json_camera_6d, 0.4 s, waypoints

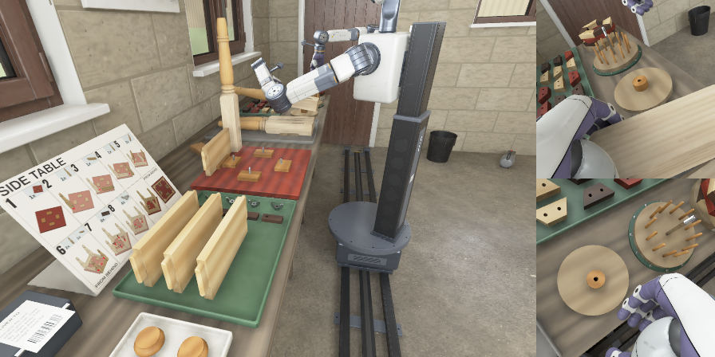R 287 -611 1720, 5 100 -8, -13 8 99, 33, tips 15 23 124, 21 71 126, 4 71 125, -13 71 122, -28 73 109. L 71 -456 1603, 32 85 41, -34 51 -79, 54, tips 15 -11 124, 20 -80 125, 3 -80 125, -12 -80 121, -28 -78 109. Base. Camera 1284, -3 -88 -47
{"right": {"position": [0.287, -0.611, 1.720], "rotation": [-0.990, 0.042, -0.132, -0.128, 0.083, 0.988], "gripper": 0.033, "thumb": [0.015, 0.023, 0.124], "index": [0.021, 0.071, 0.126], "middle": [0.004, 0.071, 0.125], "ring": [-0.013, 0.071, 0.122], "little": [-0.028, 0.073, 0.109]}, "left": {"position": [0.071, -0.456, 1.603], "rotation": [0.883, -0.116, -0.455, -0.340, 0.511, -0.790], "gripper": 0.054, "thumb": [0.015, -0.011, 0.124], "index": [0.020, -0.080, 0.125], "middle": [0.003, -0.080, 0.125], "ring": [-0.012, -0.080, 0.121], "little": [-0.028, -0.078, 0.109]}, "base": [0.000, 0.000, 0.000]}

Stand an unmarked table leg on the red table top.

{"right": {"position": [0.288, -0.611, 1.719], "rotation": [-0.990, 0.042, -0.132, -0.128, 0.082, 0.988], "gripper": 0.033, "thumb": [0.015, 0.023, 0.124], "index": [0.021, 0.071, 0.126], "middle": [0.004, 0.071, 0.125], "ring": [-0.013, 0.071, 0.122], "little": [-0.028, 0.073, 0.109]}, "left": {"position": [0.059, -0.493, 1.506], "rotation": [0.816, 0.333, -0.473, -0.578, 0.468, -0.668], "gripper": 0.039, "thumb": [0.016, -0.046, 0.116], "index": [0.021, -0.063, 0.122], "middle": [0.004, -0.069, 0.123], "ring": [-0.013, -0.076, 0.121], "little": [-0.028, -0.078, 0.109]}, "base": [0.000, 0.000, 0.000]}
